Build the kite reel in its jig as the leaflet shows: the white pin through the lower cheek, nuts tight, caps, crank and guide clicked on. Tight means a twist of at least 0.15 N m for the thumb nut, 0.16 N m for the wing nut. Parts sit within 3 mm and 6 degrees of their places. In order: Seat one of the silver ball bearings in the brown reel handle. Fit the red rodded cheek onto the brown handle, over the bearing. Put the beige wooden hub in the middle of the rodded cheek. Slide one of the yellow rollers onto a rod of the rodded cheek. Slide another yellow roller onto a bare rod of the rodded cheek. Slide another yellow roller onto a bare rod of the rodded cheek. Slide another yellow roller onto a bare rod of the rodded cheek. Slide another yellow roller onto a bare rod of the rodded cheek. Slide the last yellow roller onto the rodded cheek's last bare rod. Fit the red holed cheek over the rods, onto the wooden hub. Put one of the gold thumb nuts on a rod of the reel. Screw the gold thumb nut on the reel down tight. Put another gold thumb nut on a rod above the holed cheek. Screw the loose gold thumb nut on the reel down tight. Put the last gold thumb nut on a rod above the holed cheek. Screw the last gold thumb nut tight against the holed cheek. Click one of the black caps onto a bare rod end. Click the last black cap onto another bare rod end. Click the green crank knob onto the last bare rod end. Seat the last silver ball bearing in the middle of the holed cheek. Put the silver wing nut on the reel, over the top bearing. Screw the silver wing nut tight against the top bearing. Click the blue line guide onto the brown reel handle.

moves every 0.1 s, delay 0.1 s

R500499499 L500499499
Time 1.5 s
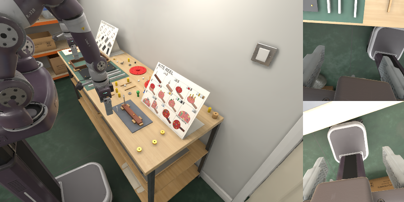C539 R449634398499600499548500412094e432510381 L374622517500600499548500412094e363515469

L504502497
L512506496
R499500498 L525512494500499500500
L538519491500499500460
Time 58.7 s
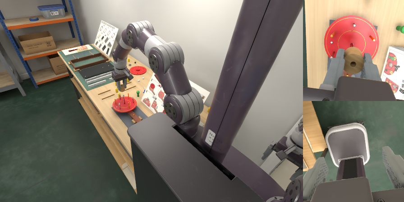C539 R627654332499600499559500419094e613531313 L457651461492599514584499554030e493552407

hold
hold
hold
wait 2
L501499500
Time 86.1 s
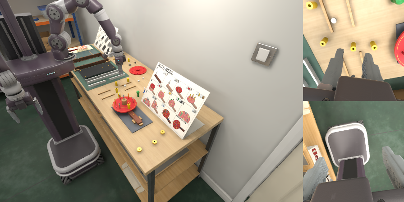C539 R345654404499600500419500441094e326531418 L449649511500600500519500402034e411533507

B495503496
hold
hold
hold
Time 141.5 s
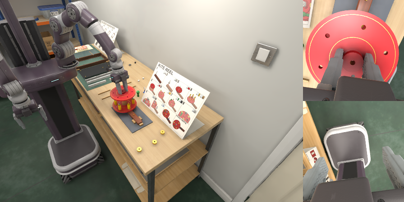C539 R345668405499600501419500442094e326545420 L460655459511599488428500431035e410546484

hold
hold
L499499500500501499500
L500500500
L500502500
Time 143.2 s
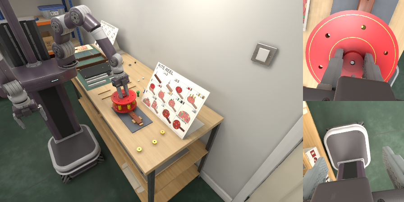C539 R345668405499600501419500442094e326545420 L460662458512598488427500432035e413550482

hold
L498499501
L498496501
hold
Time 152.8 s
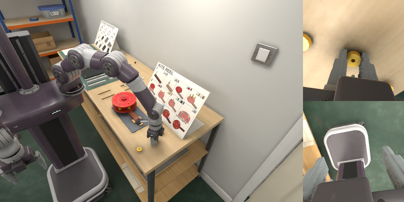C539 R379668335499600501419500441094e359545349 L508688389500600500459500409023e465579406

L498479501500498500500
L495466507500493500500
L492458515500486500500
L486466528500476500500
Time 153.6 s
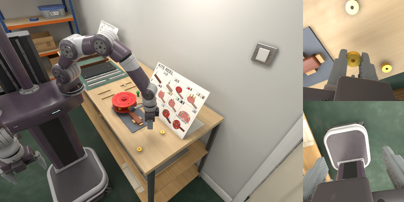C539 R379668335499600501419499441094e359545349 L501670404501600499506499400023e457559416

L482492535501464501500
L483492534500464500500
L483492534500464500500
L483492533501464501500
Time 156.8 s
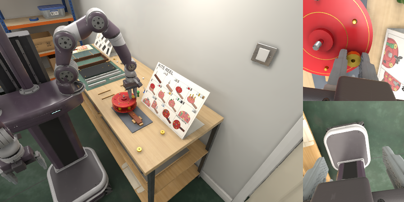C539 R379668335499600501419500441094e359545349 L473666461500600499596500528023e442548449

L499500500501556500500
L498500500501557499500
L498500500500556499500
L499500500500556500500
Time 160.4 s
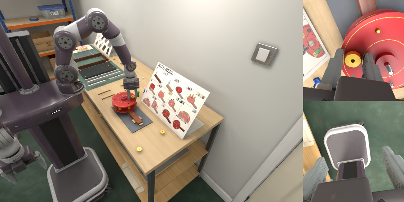C539 R379668335499600501419500441094e359545349 L473667461500600500405500469035e442548449

L499499500500445500500
L499499499499444500500
L499499499499444500500
L499499500500445500500
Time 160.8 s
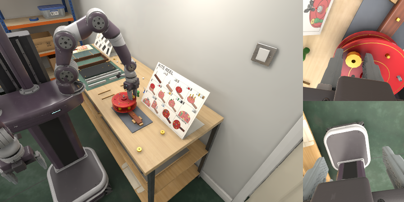C539 R379668335499600501419499441094e359545349 L473667461500600499460500408035e442548449

L499499500500445500500
L498499500499444500500
L498499500499444500500
L499499500500444500500
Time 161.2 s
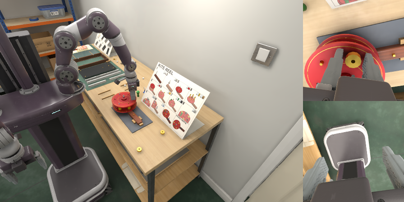C539 R379668335499600501419499441094e359545349 L473667461500600499542500409035e443548450

L499499500500444500500
L499499499500445500500
L499499499499445500500
L499499500499444500500
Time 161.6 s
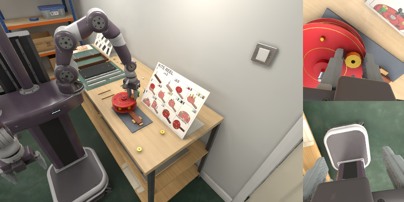C539 R379668335499600501419499441094e359545349 L473667461500600500596500471035e443548449

L498499500500444500500
L498499500500445500500
L499499500500445500500
L499499500500444500500
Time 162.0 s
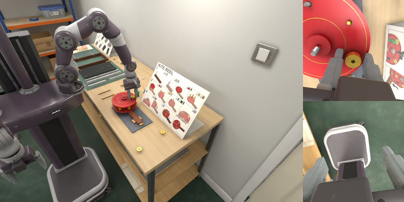C539 R379668335499600501419499441094e359545349 L473667461500600499585501553035e443548450

L499499500500444500500
L499499500500448500465
L499499500500468500500
hold
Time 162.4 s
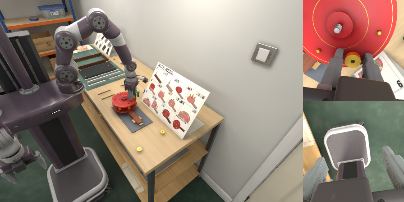C539 R379668335499600501419499441094e359545349 L473667461499600499523501597024e443548450

hold
hold
hold
L499499499500523499500
L499499499500547499500
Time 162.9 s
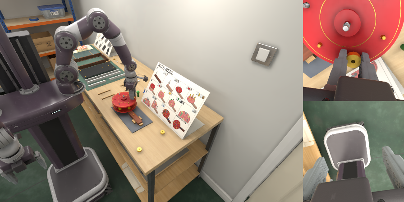C539 R379668335499600501419499441094e359545349 L473667461500600499524501597023e443548450

L499499500500555500500
L499499500500555500500
L499499500500556500500
L499499500500556499500
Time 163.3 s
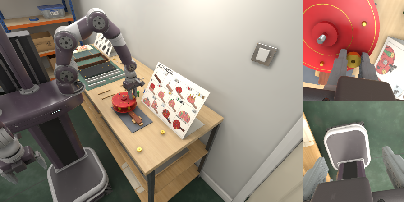C539 R379668335499600501419499441094e359545349 L473667461500600499588501548023e443548450

L499499500500555499500
L499499500500555500500
L499499500500556500500
L499499500500556500500
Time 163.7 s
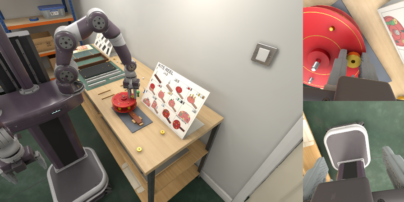C539 R379668335499600501419499441094e359545349 L473667461500600499597500477023e443548450

L499499500500555499500
L499499500500556499500
L499499500500555499500
L499499500501555500500
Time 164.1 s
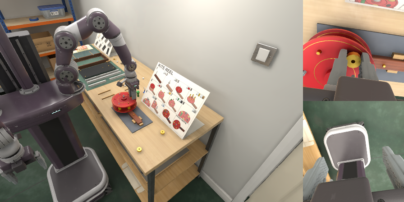C539 R379668335499600501419500441094e359545349 L473667461500600499547499412023e443548450

L499499500501556500500
L499499500500556500500
L498499500500556500500
L498499500500555499500
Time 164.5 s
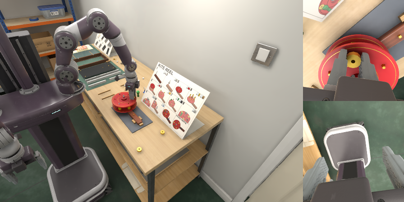C539 R379668335499600501419499441094e359545349 L473667461499600499455499411023e443548449

L498499500500555499500
L499499500500555500500
L499499500500555500500
L499499500500556500500
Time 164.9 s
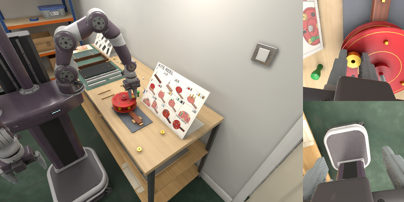C539 R379668335499600501419500441094e359545349 L473667461500600499407499463023e443548450

L499499500500556499500
L499499500500556499500
L499499500500555499500
L499499500500551500500
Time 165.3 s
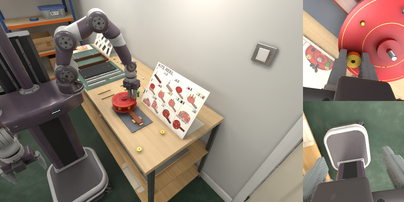C539 R379668335499600501419500441094e359545349 L473667461500600499411500546023e443548450

L499499500500532500500
L499499500500512499500
hold
hold
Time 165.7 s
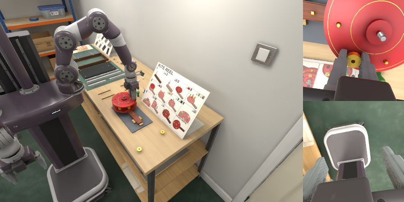C539 R379668335499600501419499441094e359545349 L473667461500600499444500583023e443548450

L499499500500499500515
L499499500500499500512
hold
hold
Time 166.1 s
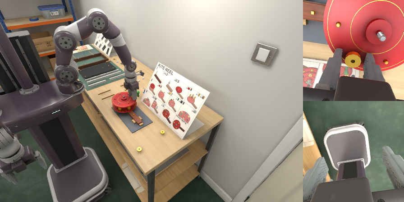C539 R379668335499600501419499441094e359545349 L473667461500600499443500582035e443548450

hold
L499498500
L499498500501497500500
L499498500501477500500
L499498499500455499500
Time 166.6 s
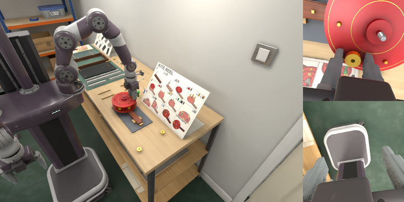C539 R379668335499600501419499441094e359545349 L473667461500600500432500573035e443548449

L499499499500446499500
L499499500500445500500
L499499500499444500500
L499499500500444500500
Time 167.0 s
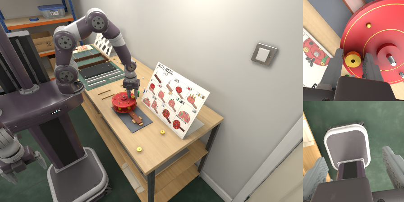C539 R379668335499600501419499441094e359545349 L473667461500600500400500499035e442548449

L499499500500444500500
L499499500500445500500
L499499500500444500500
L499499500499445500500
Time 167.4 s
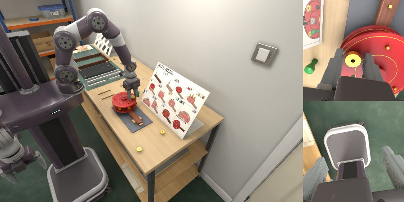C539 R379668335499600501419500441094e359545349 L473667461500600501435500424035e443548449

L499499500499445499500
L498499500500444500500
L498499500500444500500
L499499500500444500500
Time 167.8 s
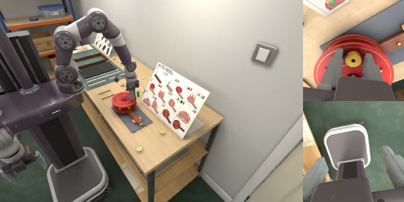C539 R379668335499600501419499441094e359545349 L473667461500600500514500401035e442548449

L499499500500445500500
L499499499499445499500
L499499499499444499500
L499499500500444500500
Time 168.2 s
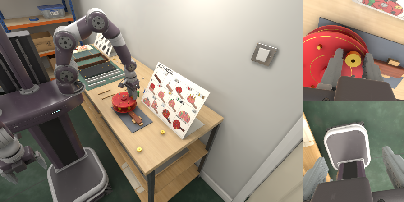C539 R379668335499600501419499441094e359545349 L473667461500600500583500445035e442548449

L499499500500445500500
L499499500500444500500
L499499500500444500500
L499499500500445499500
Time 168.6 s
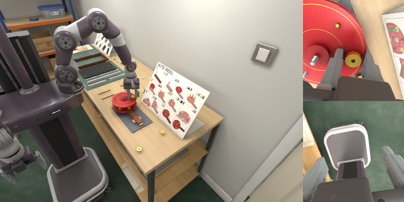C539 R379668335499600501419499441094e359545349 L473667461499600500597501525035e443548449

L499499500500445499500
L499498500500445499500
L499498500500444500500
L499499499499448500465
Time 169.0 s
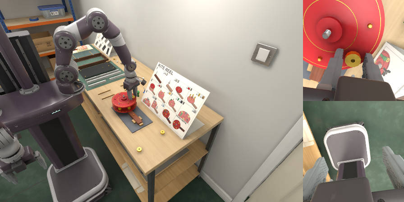C539 R379668335499600501419500441094e359545349 L473667461500600500545500589035e442548449

L499500499500468499500
L498499500500489500500
L498499500
hold
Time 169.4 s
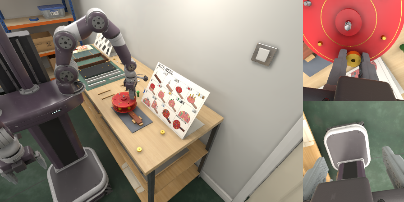C539 R379668335499600501419499441094e359545349 L473667461500600500518500598024e442548449

hold
L499499500500524500500
L499500500500547500500
L499500500500555500500
L499499500500556499500
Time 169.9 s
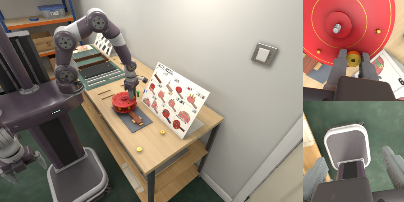C539 R379668335499600501419500441094e359545349 L473667461500600500559500580024e443548449

L499499500500556499500
L499500500500555500500
L499500500501556500500
L499500500501556499500
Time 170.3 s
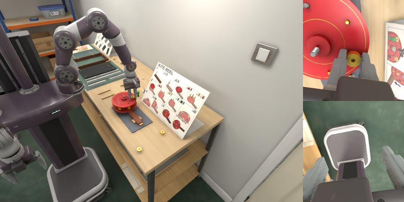C539 R379668335499600501419500441094e359545349 L473667461500600499598500519024e443548449

L499499500500556500500
L499500500500555500500
L499500500500556500500
L498499500500556500500
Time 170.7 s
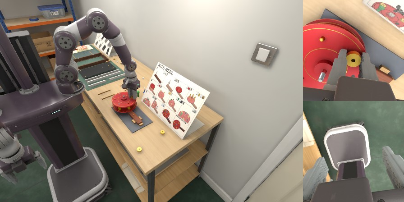C539 R379668335499600501419499441094e359545349 L473667461500600500579500439024e443548449

L498499500500556500500
L498499500501556500500
L499499500501556500500
L499500500501556500500
